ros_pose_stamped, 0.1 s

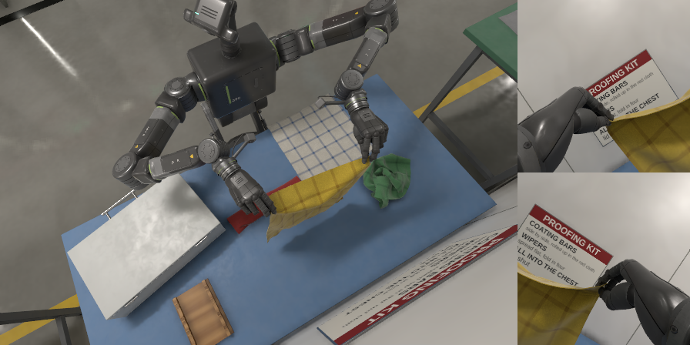R 571 -156 1241, 69 17 -71, 70 8 70, 0, tips 17 50 120, 26 57 126, 6 46 121, -10 43 56, -22 42 51. L 569 168 1241, 69 -17 -71, -71 8 -70, 0, tips 16 -44 125, 26 -47 125, 6 -46 125, -10 -43 56, -22 -42 51. Base. Camera 764 -229 2019, -36 12 -92, 46 89 -6
right_pose: {position: {x: 0.5712, y: -0.1558, z: 1.2414}, orientation: {x: 0.600, y: 0.702, z: 0.313, w: 0.221}}
right_gripper: {position: 0.0000}
right_thumb: {thumb_x: 0.0167, thumb_y: 0.0503, thumb_z: 0.1199}
right_index: {index_x: 0.0257, index_y: 0.0567, index_z: 0.1260}
right_middle: {middle_x: 0.0056, middle_y: 0.0458, middle_z: 0.1210}
right_ring: {ring_x: -0.0098, ring_y: 0.0428, ring_z: 0.0556}
right_little: {little_x: -0.0217, little_y: 0.0416, little_z: 0.0506}
left_pose: {position: {x: 0.5693, y: 0.1684, z: 1.2414}, orientation: {x: -0.603, y: 0.700, z: -0.312, w: 0.222}}
left_gripper: {position: 0.0000}
left_thumb: {thumb_x: 0.0162, thumb_y: -0.0440, thumb_z: 0.1253}
left_index: {index_x: 0.0262, index_y: -0.0470, index_z: 0.1246}
left_middle: {middle_x: 0.0058, middle_y: -0.0464, middle_z: 0.1251}
left_ring: {ring_x: -0.0102, ring_y: -0.0427, ring_z: 0.0557}
left_little: {little_x: -0.0221, little_y: -0.0421, little_z: 0.0506}
base: {forward: 0.0000, left: 0.0000, turn_left: 0.000}

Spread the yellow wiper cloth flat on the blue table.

right_pose: {position: {x: 0.5934, y: -0.1552, z: 1.2424}, orientation: {x: 0.598, y: 0.701, z: 0.317, w: 0.226}}
right_thumb: {thumb_x: 0.0178, thumb_y: 0.0645, thumb_z: 0.1123}
right_index: {index_x: 0.0207, index_y: 0.0422, index_z: 0.1194}
right_middle: {middle_x: 0.0056, middle_y: 0.0424, middle_z: 0.1193}
right_ring: {ring_x: -0.0099, ring_y: 0.0430, ring_z: 0.0553}
right_little: {little_x: -0.0212, little_y: 0.0412, little_z: 0.0511}
left_pose: {position: {x: 0.5905, y: 0.1689, z: 1.2429}, orientation: {x: -0.602, y: 0.697, z: -0.316, w: 0.227}}
left_thumb: {thumb_x: 0.0190, thumb_y: -0.0757, thumb_z: 0.1102}
left_index: {index_x: 0.0185, index_y: -0.0340, index_z: 0.1186}
left_middle: {middle_x: 0.0043, middle_y: -0.0328, middle_z: 0.1165}
left_ring: {ring_x: -0.0103, ring_y: -0.0430, ring_z: 0.0555}
left_little: {little_x: -0.0214, little_y: -0.0413, little_z: 0.0512}
base: {forward: 0.0001, left: 0.0000, turn_left: 0.000}
